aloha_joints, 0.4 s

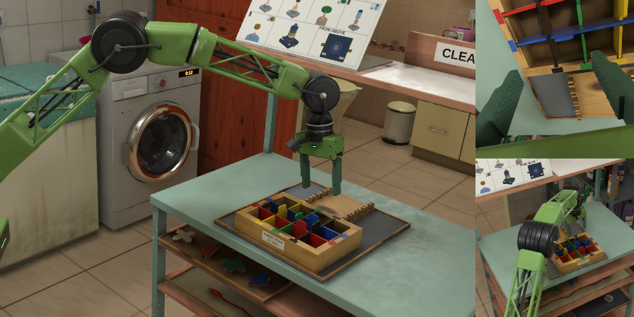R joints 6 40 66 -6 66 137, 1021 -125 155, 12 -11 -99, -62 77 -16, 81. Torso joints 446. Base. Camera 610 -1364 767, 14 91 -39, 99 -13 7
[0.105, 0.705, 1.159, -0.108, 1.145, 2.397, 0.78, 0.446, 0.000, 0.000, 0.000]

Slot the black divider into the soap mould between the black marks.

[0.109, 0.654, 1.266, -0.025, 0.931, 2.368, 1.00, 0.446, 0.000, 0.000, 0.000]
